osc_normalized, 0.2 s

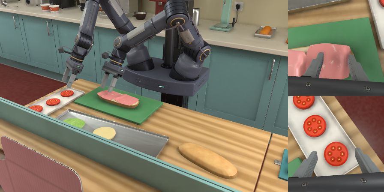R 500 -318 72, 42 -24 -87, -48 -87 0, 77. L 447 -106 70, 49 -12 -86, -25 -97 0, 50. Base. Camera 1385 649 642, -77 -45 -46, -50 86 1

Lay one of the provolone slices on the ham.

[0.000, 0.000, 0.000, 0.000, 0.000, 0.000, -0.40, 0.029, 0.020, 0.089, 0.000, 0.000, 0.000, 0.19, 0.000, 0.000, 0.000]
